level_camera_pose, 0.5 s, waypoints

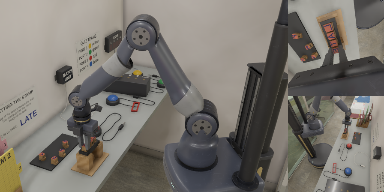R -215 742 942, 1 100 1, 93 0 -37, 18. Base. Camera 853, 1 48 88, 100 -3 0
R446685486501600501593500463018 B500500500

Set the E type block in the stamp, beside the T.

R446687486500600501593500463000
